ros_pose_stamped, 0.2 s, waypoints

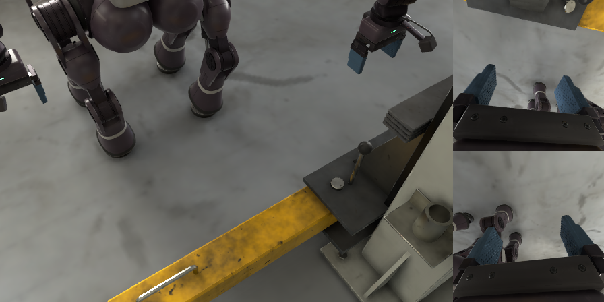R 338 -370 503, -1 0 -100, 0 -100 0, 94. L 607 351 489, 0 0 -100, 0 -100 0, 94. Camera 1057 -326 1109, -51 33 -79, 54 84 0
right_pose: {position: {x: 0.3383, y: -0.3700, z: 0.5030}, orientation: {x: 1.000, y: 0.000, z: -0.003, w: 0.001}}
right_gripper: {position: 0.0940}
left_pose: {position: {x: 0.6073, y: 0.3505, z: 0.4895}, orientation: {x: 1.000, y: 0.000, z: -0.002, w: 0.001}}
left_gripper: {position: 0.0940}

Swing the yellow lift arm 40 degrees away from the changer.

right_pose: {position: {x: 0.3349, y: -0.3701, z: 0.4770}, orientation: {x: 1.000, y: 0.000, z: -0.009, w: -0.001}}
left_pose: {position: {x: 0.6037, y: 0.3505, z: 0.4604}, orientation: {x: 1.000, y: 0.000, z: -0.009, w: -0.001}}
